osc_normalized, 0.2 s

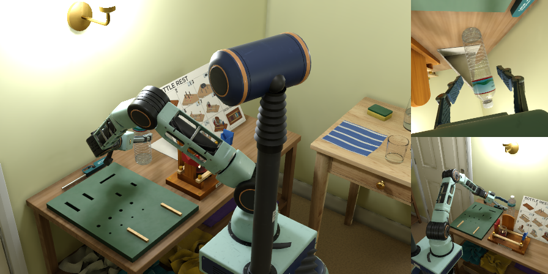R 663 -161 931, 31 -86 -41, 94 34 -1, 95. Base. Camera -569 975 1964, 53 -66 -53, -78 -62 0

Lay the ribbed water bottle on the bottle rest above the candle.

[0.048, -0.124, -0.065, 0.000, 0.000, 0.000, -0.37, 0.000, 0.000, 0.000]
